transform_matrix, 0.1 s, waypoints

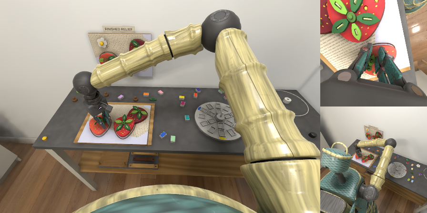R 603 195 51, 0 -1 -100, -63 78 -1, 18. Base. Head -8 46. Camera 130 -11 612, 69 -10 -72, -14 -99 0
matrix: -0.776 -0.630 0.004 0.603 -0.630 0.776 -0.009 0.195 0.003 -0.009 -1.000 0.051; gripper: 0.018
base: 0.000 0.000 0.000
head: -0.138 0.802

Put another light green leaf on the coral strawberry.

matrix: -0.771 -0.637 0.004 0.603 -0.637 0.771 -0.009 0.195 0.003 -0.009 -1.000 0.051; gripper: 0.028
base: 0.000 0.000 -0.001
head: -0.145 0.802
